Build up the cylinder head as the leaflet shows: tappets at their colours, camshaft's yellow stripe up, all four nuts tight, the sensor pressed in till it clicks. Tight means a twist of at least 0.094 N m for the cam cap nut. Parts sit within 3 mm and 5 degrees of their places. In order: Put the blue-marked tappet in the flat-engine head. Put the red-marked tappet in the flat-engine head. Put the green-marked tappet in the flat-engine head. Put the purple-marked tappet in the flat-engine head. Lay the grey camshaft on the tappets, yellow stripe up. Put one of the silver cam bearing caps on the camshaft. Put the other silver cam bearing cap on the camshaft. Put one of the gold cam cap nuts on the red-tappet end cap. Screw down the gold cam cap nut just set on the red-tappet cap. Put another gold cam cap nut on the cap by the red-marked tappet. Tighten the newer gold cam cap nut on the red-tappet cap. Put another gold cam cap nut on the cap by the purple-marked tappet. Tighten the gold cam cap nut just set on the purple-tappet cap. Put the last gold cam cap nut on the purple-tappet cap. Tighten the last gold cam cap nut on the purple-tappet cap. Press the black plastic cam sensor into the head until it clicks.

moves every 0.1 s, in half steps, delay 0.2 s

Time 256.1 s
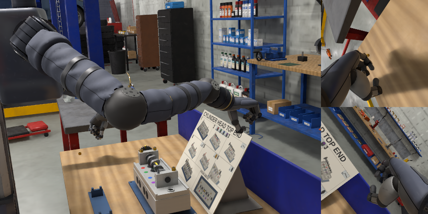C513 R564586535538592509573465559011t517528607i517566608m506543574r491540566l479539559e477546454 L415640691481590461549474417012t517473606i517434608m506456574r490460566l479461559e364558671

L445506540527450499500
L447504536526454500500
L449502532523458500500
L452500530523462500500
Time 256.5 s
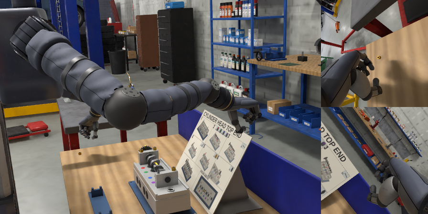C513 R564586535538592509573465559011t517528607i517566608m506543574r491540566l479539559e477546454 L404642700495597475577488438012t517473606i517434608m506456574r490460566l479461559e358558669

L455500527521466501500
L460500524518470501500
L465498520516474500500
L471496518516480500500e488492501
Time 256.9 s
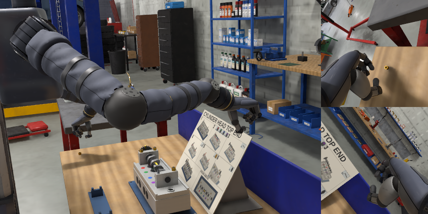C513 R564586535538592509573465559011t517528607i517566608m506543574r491540566l479539559e477546454 L395642706500599490591496459012t517473606i517434608m506456574r490460566l479461559e354558667

L476496514513484500500
L482498509508488501500
L488498507506492501500
L494500502503496500500
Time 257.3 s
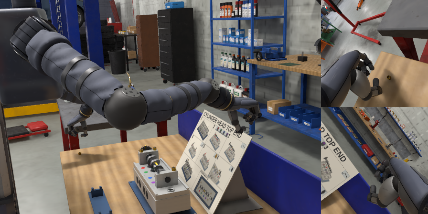C513 R564586535538592509573465559011t517528607i517566608m506543574r491540566l479539559e477546454 L389641710500600499596499471012t517473606i517434608m506456574r490460566l479461559e352557667

L498500501
hold
hold
L500510500
L500522500
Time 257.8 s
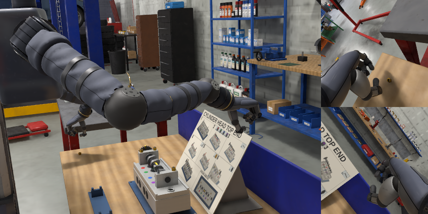C513 R564586535538592509573465559011t517528607i517566608m506543574r491540566l479539559e477546454 L389641710500600500596500472012t517473606i517434608m506456574r490460566l479461559e352557667

L500538497
L502546499500502500500
L500556500
L500560500
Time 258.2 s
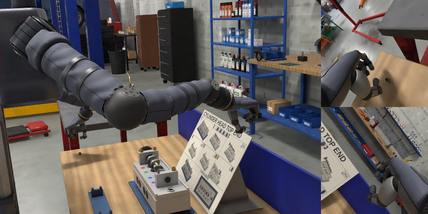C513 R564586535538592509573465559011t517528607i517566608m506543574r491540566l479539559e477546454 L389647710500600500596500472012t517473606i517434608m506456574r490460566l479461559e355561665

L499558498
L500552500
L500538500502502499500
L500524500t500496500i500504500
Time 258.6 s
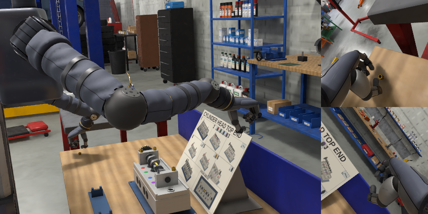C513 R564586535538592509573465559011t517528607i517566608m506543574r491540566l479539559e477546454 L389659710500600499596500471012t517473606i517434608m506456574r490460566l479461559e361567662

L500514500t500495500i501505500
L500508500
Li501505500
Lt500498500i500505500
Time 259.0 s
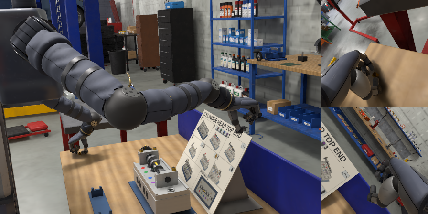C513 R564586535538592509573465559011t517528607i517566608m506543574r491540566l479539559e477546454 L389665710500600500596500471006t517468606i518438608m506456574r490460566l479461559e364569660

Li500505500
Lt500497500i500503500
Lt500500499i500502499
Lt501497497i501504497m500500498r500500497l500499498
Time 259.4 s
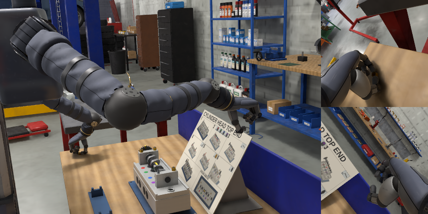C513 R564586535538592509573465559011t517528607i517566608m506543574r491540566l479539559e477546454 L389665710500600500596500471003t517467607i518442608m506456574r490460566l479461559e364569660

Lt501495497i501506496m500500497l501500497
L500490500m500500497r500500497l501500497
L501480502t500494498i501507497m500500497r500500497l501499497
L505470509500506500500m500500497r500500497l501500497
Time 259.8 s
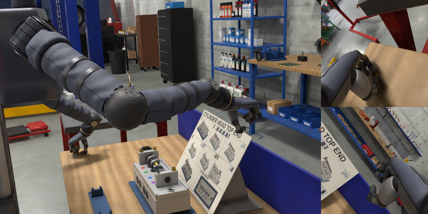C513 R564586535538592509573465559011t517528607i517566608m506543574r491540566l479539559e477546454 L389665710500600500596500471002t518466606i518442608m506456572r490460564l479461557e363569661

L514462517500512500500m500500497r500500497l500500498e489476521
L526448517498518501500m500500497r500500497l500500498
L541434506498522501500
L555430482500528500500m500500497r500499497l500499498
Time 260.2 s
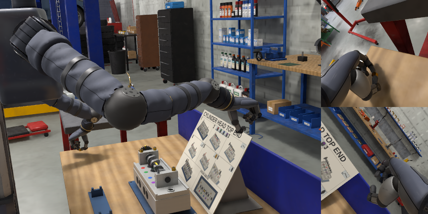C513 R564586535538592509573465559011t517528607i517566608m506543574r491540566l479539559e477546454 L391657713500600500594500465002t518466606i518442608m506456568r491460560l479461554e360564664

L563432458500532500500
L567440437500534500500m500500497
L569448426500536500500m500499498r499499499l500499499e497488510
L567458420500538500500e505494506
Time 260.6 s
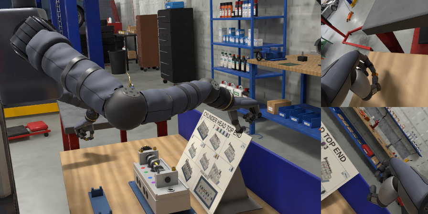C513 R564586535538592509573465559011t517528607i517566608m506543574r491540566l479539559e477546454 L403643708500600500584500446002t518466606i518442608m506456565r491459557l479460552e357559668

L565464418500538500500e510502503
L561470416497538500500r500498499l500499499
L557474417497540500500
L554476420500540500500
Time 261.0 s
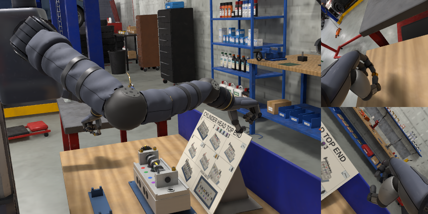C513 R564586535538592509573465559011t517528607i517566608m506543574r491540566l479539559e477546454 L419633688500600500563500422002t518466606i518442608m506455563r490458556l478459551e359559668

L551478422500538500500
L549482423499538498500
L548484425499540498500e526514495
L546484426500540500500e529514495
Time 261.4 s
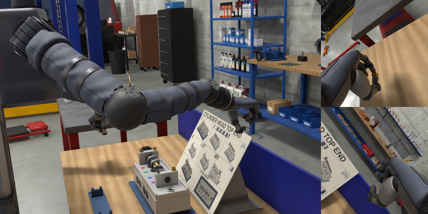C513 R564586535538592509573465559011t517528607i517566608m506543574r491540566l479539559e477546454 L430628671500600500538500407002t518466606i518442608m506455563r490457556l478458551e363563666

L544486427500538500500e531518491
L543488428500538500500
L543486428500540500500
L543488428497540500500
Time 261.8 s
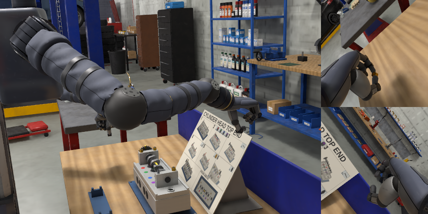C513 R564586535538592509573465559011t517528607i517566608m506543574r491540566l479539559e477546454 L439625656500600501509501400002t518466606i518442608m506455563r490457556l478458551e370567665

L542490427497538500500
R500500500 L540490428500538500500
L540488428500540500500e540516486
L542490427499540498500e543514487
